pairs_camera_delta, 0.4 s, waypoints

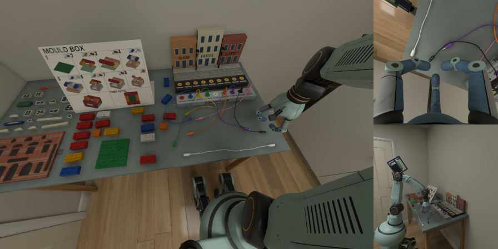R 334 -9 510, -1 50 87, -11 -86 49, 23, tips 0 -20 133, 17 10 133, -17 10 133. Base. Camera 552, 0 -50 -87

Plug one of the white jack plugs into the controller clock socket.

position x=+50 y=+74 z=+22 rotation rx=-0.5 ry=-0.3 rz=-1.5 grip=+1 thumb thumb_x=+0 thumb_y=+1 thumb_z=+1 index index_x=+0 index_y=+1 index_z=-1 middle middle_x=+0 middle_y=+1 middle_z=-1 | base forward=+0 left=+0 turn_left=+0.0
